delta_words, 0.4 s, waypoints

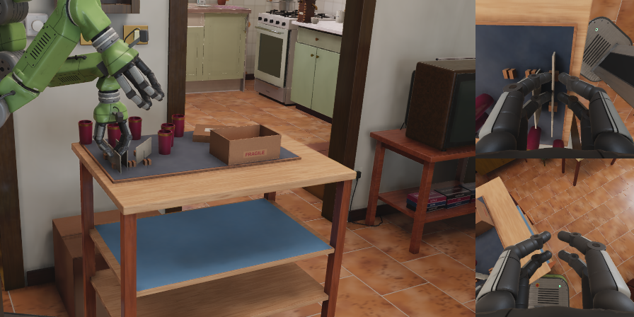R -179 320 1312, 64 77 2, -3 5 -100, 10, tips 18 -13 147, 18 13 146, -18 13 146, -18 -13 146. L -330 554 1609, 6 100 3, -88 7 -47, 9, tips 18 13 146, 18 -13 146, -18 -13 146, -18 13 146. Base. Camera 618, 2 33 94, 100 -6 0

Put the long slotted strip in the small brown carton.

R right 0 open 1t500500499i500500500m500500501r500500501 L right 0 close 9t500495500i500504500m500504500r500496500 B500500500
